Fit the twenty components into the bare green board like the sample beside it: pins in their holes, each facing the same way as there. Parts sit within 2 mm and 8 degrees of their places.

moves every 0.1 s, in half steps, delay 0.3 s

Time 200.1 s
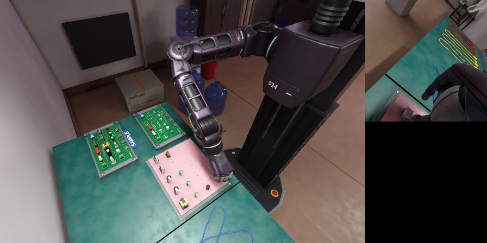C547 R536647325500600500555500416014t513520605i513558605m506536562r492534555l482533550e499572397

hold
R500500500
hold
R502500500
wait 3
R502518500
R502534500
R502540500
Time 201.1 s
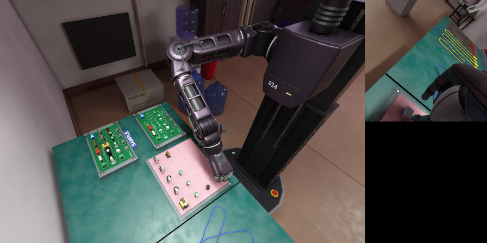C547 R536647325500600500555500416014t513520605i513558605m506536562r492534555l482533550e499573398

R502536500t500505500i500495500
R502524500
R504512500t500505500i500495500
R502504498t500504500i500495500
Rt500504500i501495500
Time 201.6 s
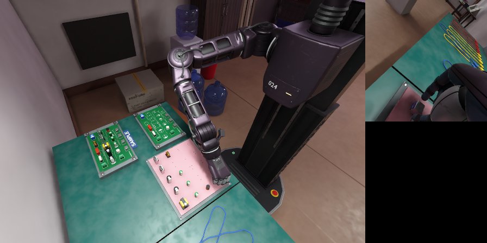C547 R536655325500600500555500416010t513523605i513555605m506536562r492534555l482533550e500579397

Rt500504500i501495500
Rt500502499i500498499
Rt501506498i501494498m499501499r500500499
R502496500t501511496i501490496m500500497r500500497l500500498
R502482500
